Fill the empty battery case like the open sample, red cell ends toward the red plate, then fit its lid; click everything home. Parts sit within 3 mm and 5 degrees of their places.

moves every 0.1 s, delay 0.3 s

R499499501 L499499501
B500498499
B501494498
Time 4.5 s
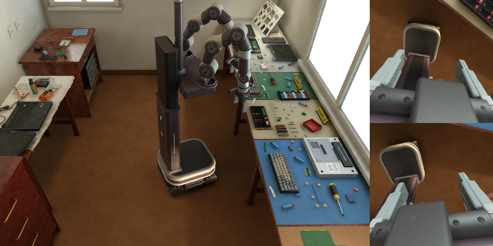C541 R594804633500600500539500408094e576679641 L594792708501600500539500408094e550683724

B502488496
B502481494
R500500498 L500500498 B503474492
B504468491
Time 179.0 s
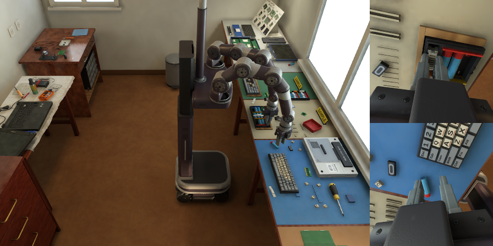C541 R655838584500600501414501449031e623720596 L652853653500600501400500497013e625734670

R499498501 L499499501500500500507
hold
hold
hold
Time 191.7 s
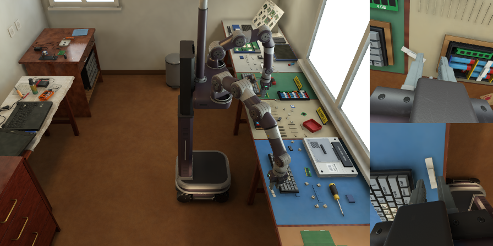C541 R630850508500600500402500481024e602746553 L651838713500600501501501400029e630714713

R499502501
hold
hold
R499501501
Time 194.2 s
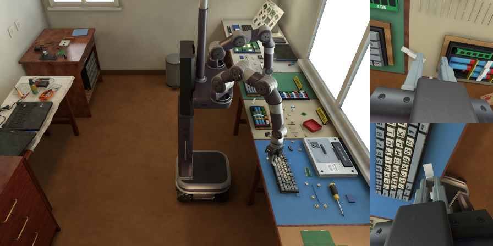C541 R633837550500600499417500444011e609718571 L651838713500600501501501400029e630714713

R503499565501482500500
R503500565501482500500
R502500565501482500500
R502499565501482500500
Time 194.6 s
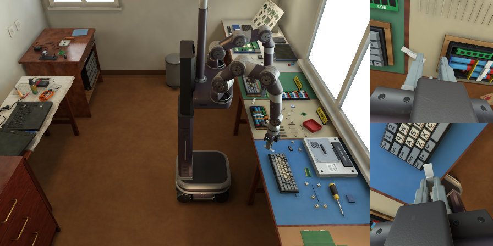C541 R635837577500600499435500424011e614714586 L651838713500600501501501400029e630714713

R503499565501482500500
R503500565501482500500
R503500565501482500500
R503500565501482500500
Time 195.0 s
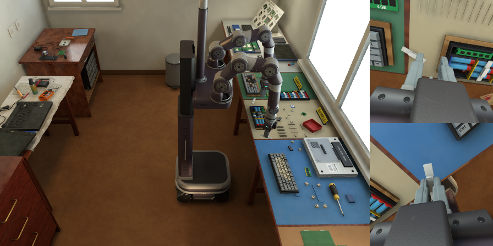C541 R637837603500600499456500410011e619712605 L651838713500600501501501400029e630714713

R503501565501482500500
R503505564501483500500
R502515558501484500500
R502524550501486500500
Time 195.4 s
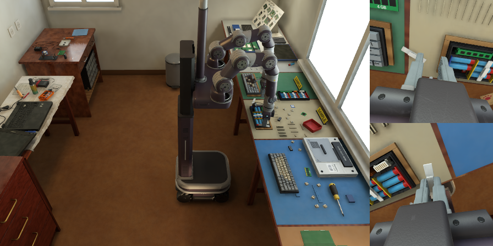C541 R639837630500600499481499402011e619712626 L651838713500600500501500400029e630714713

R501526532501491500500
R500522515
R499512504502499500500
R499504501
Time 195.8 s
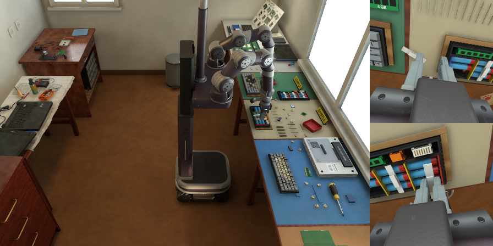C541 R640844652500600499502499400011e619719643 L651838713500600500501500400029e630714713

hold
hold
R500504499
R500508498499500500500
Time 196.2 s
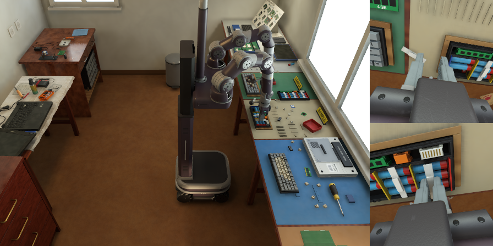C541 R640849655500600501503501400011e620725646 L651838713500600500501500400029e630714713

R500509498
R500508499500500499500
R499508500
R498508500
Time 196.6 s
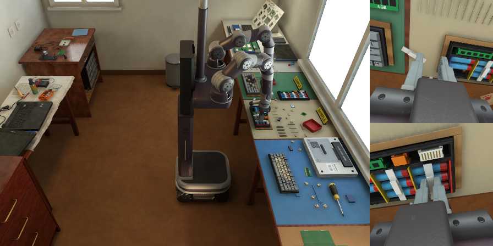C541 R640851654499600500504500400011e620727646 L651838713500600500501500400029e630714713

R498511500
R499513500
hold
hold
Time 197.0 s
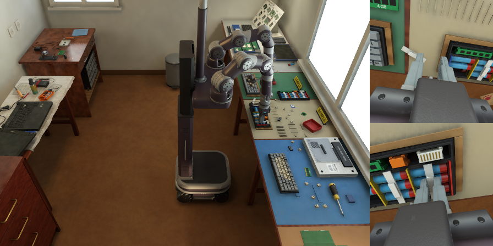C541 R641853654501600500504500400011e621729646 L650838713500600500501500400029e630714713

R498508499
R498504499e498504499
R498502500e497502499
R498500500500500500510e499502500
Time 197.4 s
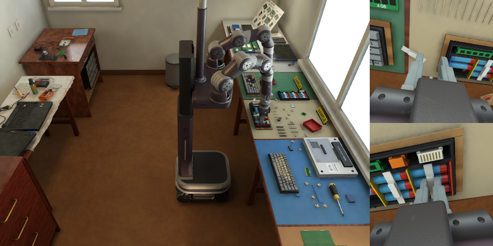C541 R641853654500600500504500400011e621729646 L650838713500600500501500400029e630714713

R498500500500500500509e500501501
Re501501500
hold
hold
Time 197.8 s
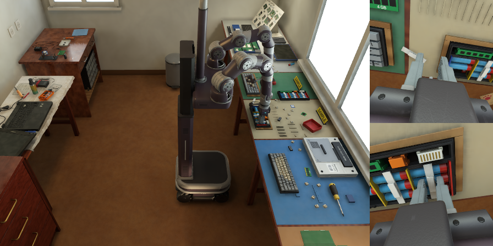C541 R641853654500600500504500400021e620729646 L651838713500600500501500400029e630714713

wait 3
R499500498
hold
R499499499
hold
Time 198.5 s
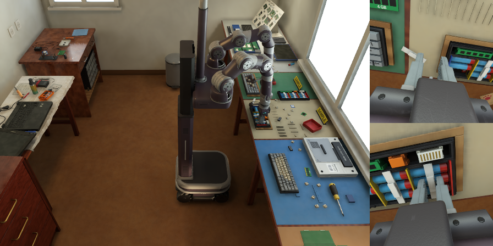C541 R640853654500600500504500400020e620729646 L651838713500600500501500400029e630714713

hold
R499491499500500500506 L505499503
R501481497500499500500 L513499507
R509470489500497500500 L524499512
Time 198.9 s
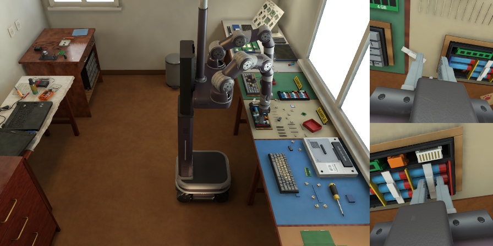C541 R640853654500600500504500400020e620729646 L651838713500600500501500400029e630714713

R518465477500494500500 L530500516
R528472464500491500500 L527500514
R535485455500488500500 L519499509
R539494451500487500500 L509499504
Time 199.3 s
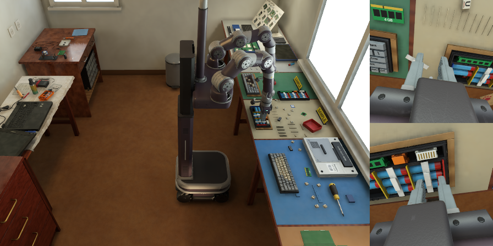C541 R643844651500600500507500400026e619723644 L658838717500600500501500400029e631715715

R539498449500487500500
R538500449499487500500
R538500450499487499500
R538499452499487499500
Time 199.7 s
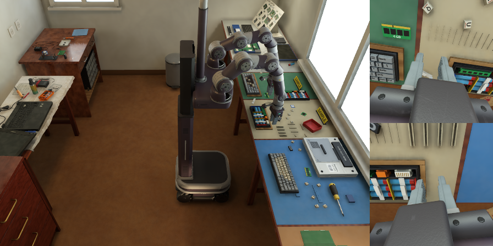C541 R657838632500600501523501403026e624718630 L665838721500600500501500400029e632719718

R536499455499488499500
R527500465499491499500
R517500476499494499500
R508499488
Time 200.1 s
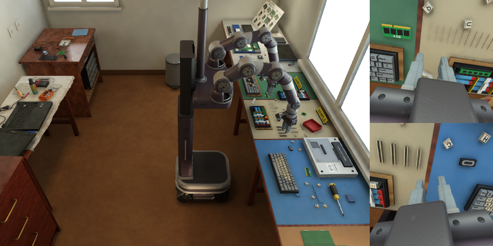C541 R673838612499600501541501409026e630724616 L665838721500600501501501400029e632719718

hold
hold
R499500500500500500500
hold
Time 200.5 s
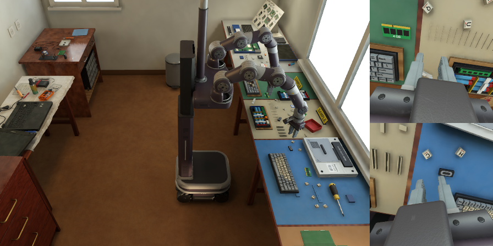C541 R680838603500600500548500412026e632730610 L665838721500600501501501400029e632719718

hold
hold
B500503500
B500507500
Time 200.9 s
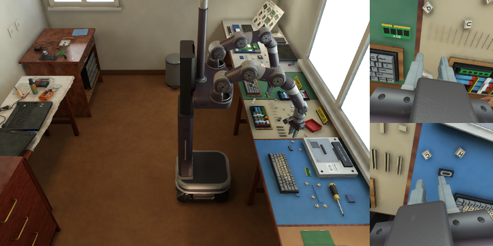C541 R680838603500600500548500412026e632730610 L665838721500600501501501400029e632719718

B500512500
B501517500
B501523500
L500499502499500500500 B501528500
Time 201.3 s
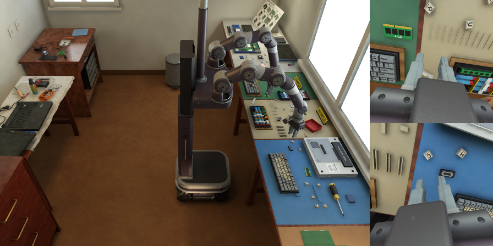C541 R680838605500600500548500412026e632730611 L665838722500600501501501400029e632719719

B501532500
L499499501 B501536500
B501541500
B501546500
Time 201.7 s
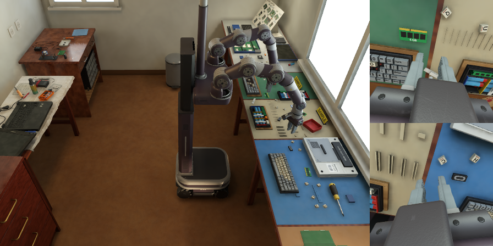C541 R680838615500600500548500412026e632730620 L665838733500600500500500400029e632719728

B501549500
B502553500
B502557499
B502561499
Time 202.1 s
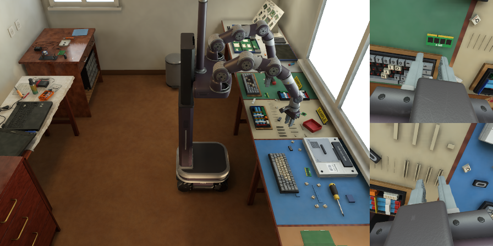C541 R680838633500600500548500412026e633730637 L665838750500600500501500400029e633719745

B501564500
B502566500
B502569500
B502571500
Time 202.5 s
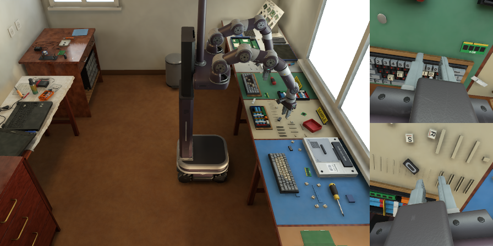C541 R680838657500600500547500412026e633730660 L666838775500600500500500400029e633719769

B502573500
B502574500
B502576500
B502577500
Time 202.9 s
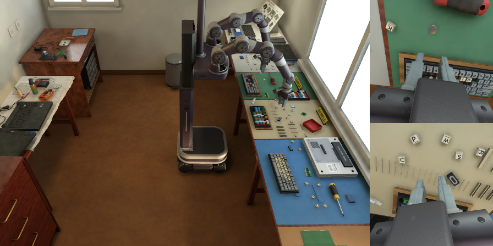C541 R680838687500600500547500412026e633730690 L666838804500600500500500400029e633719798

B503577499
B503577499
B502577500
B502576500
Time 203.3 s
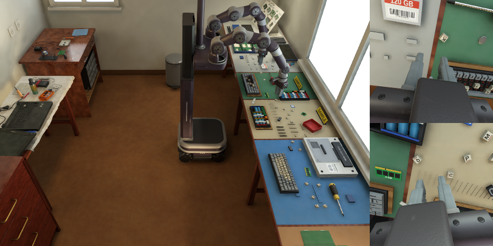C541 R681838719500600500547500412026e633730721 L666838837500600500500500400029e634719830

L498499500 B502575500
B502574500
R499499500 B502573500
B502571499
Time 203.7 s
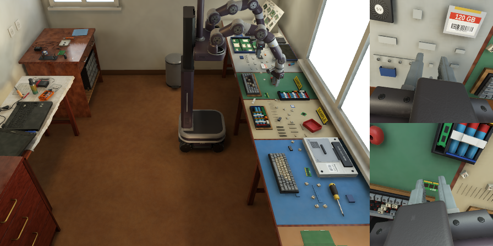C541 R681838751500600500547500412026e634730754 L667838869500600500500500400029e634719862

B502569499
B502566500
B502563500
B502560500
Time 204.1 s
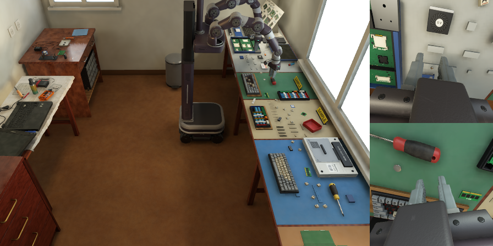C541 R681838782500600500547500412026e634730785 L667838900500600500500500400029e635719893

B501557500
B501553500
B501549500
B502546500
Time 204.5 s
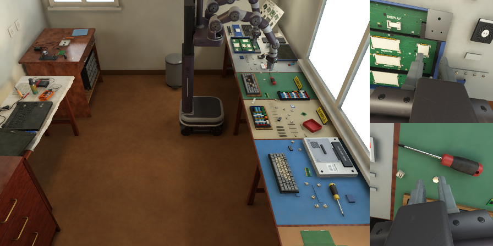C541 R682838808500600500547500412026e634730812 L668838926500600500500500400029e635719920

B501542500
B501537500
B501531500
B501527500
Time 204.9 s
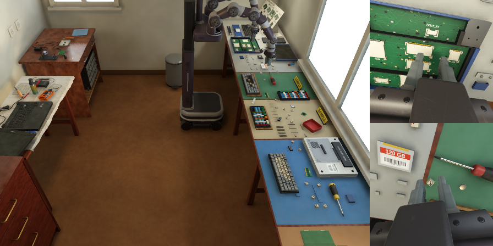C541 R682838829500600500547500412026e635730833 L668838947500600500500500400029e635719942

B501522500
B500517500
B500512500
B500507500
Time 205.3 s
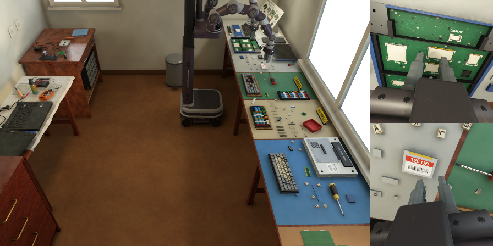C541 R682838842500600500547500412026e635730847 L668838959500600500500500400029e635719956

B502503500
B508502500
B518503500
B529505500
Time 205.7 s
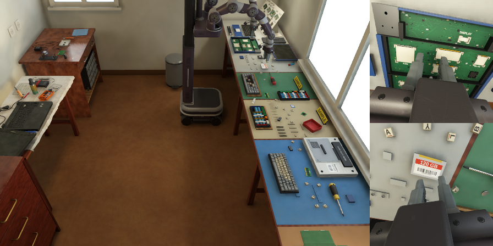C541 R682838846500600500547500412026e635730853 L668838964500600500500500400029e635719961

B539507500
B547509500
B553510500
B557511500
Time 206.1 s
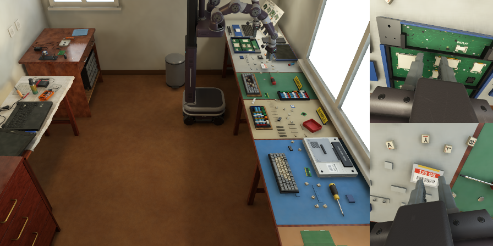C541 R691838848500600500547500412026e642730854 L677837965500600500500500400029e642719962

B559512501
B559512501
B558511500
B553510500
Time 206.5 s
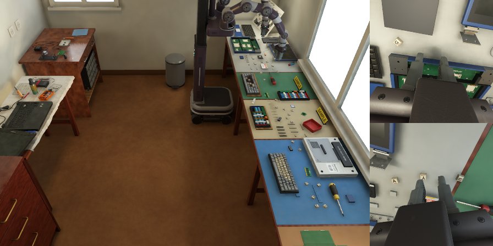C541 R714838853500600500547500412026e663730858 L700838970500600500500500400029e664719967

B547509500
B540508501
B531506500
B521504500
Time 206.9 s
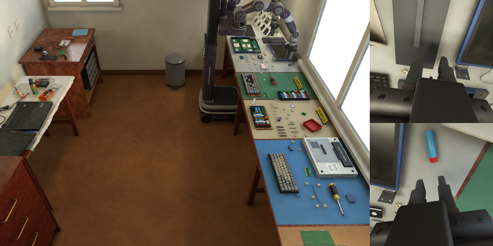C541 R738838858500600500547500412026e687730864 L724838975500600500500500400029e688719972

hold
hold
hold
hold
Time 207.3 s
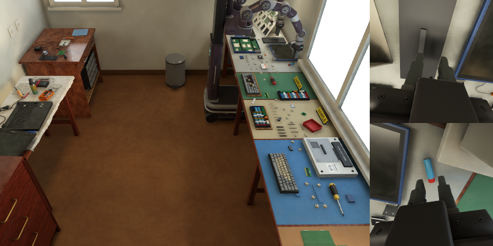C541 R750838861500600500547500412026e701729867 L735838978500600500500500400029e702718975

hold
hold
hold
hold
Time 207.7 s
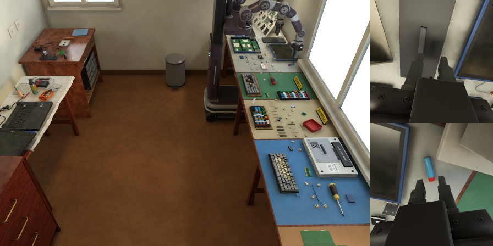C541 R748838860500600500547500412026e701729867 L734837978500600500500500400029e702719975

hold
hold
hold
R497505500
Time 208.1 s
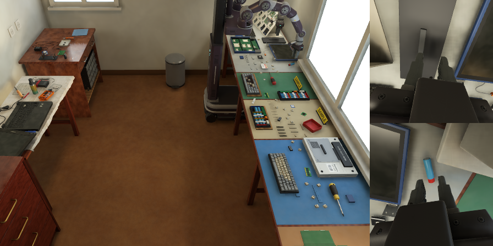C541 R749838860500600500547500412026e702730867 L735838978500600500500500400029e702719975

R494511501
R493517501
R495520501
R496523500
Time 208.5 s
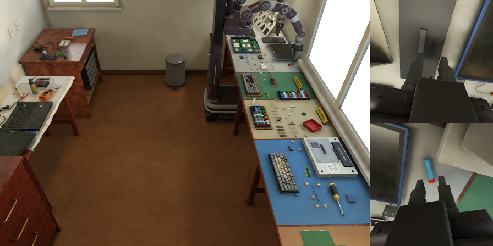C541 R748840860500600500547500412026e702730867 L735838978500600500500500400029e702719975

R498522500
R498518500
R499513500
R499507500
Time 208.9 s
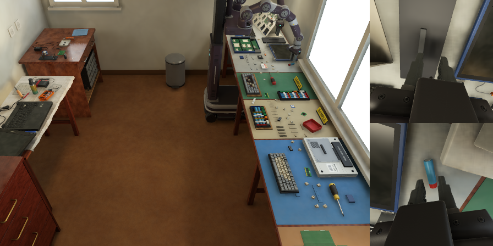C541 R747849861499600500547500412026e702737867 L735838978500600500500500400029e702719975

hold
hold
hold
hold
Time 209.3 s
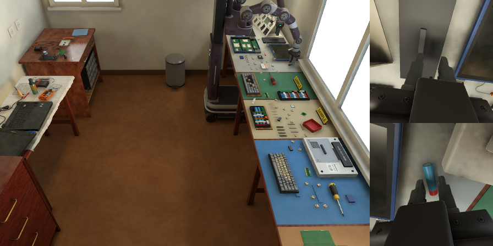C541 R747854861500600500547500412026e703742867 L735838978500600500500500400029e702719975

R499499501
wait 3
R499505500
R499511501
R500510501
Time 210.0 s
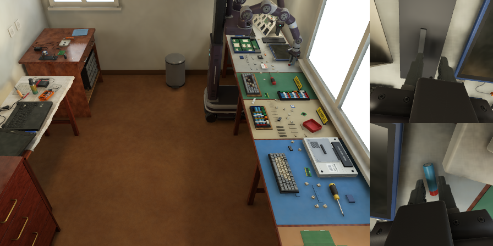C541 R747854861500600500547500412026e703742867 L735838978500600500500500400029e702719975

R500505500500500499474
hold
hold
hold
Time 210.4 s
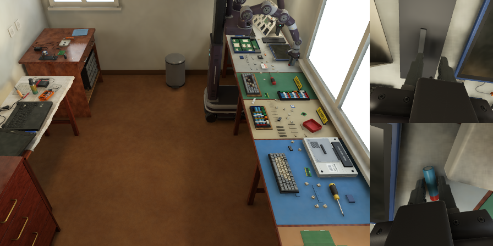C541 R747858861500600500547500412023e703746867 L735838978500600500500500400029e702719975

R499498500
R499490500
R498479500
R493462500500496500500
R484451500500490501500
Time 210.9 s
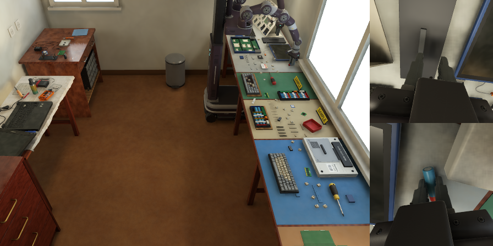C541 R747858861500600500547500412017e703746867 L735838978500600500500500400029e702719975

R466457499500478501500
R448472498500466501500
R437486497499459501500
R434494497499457501500
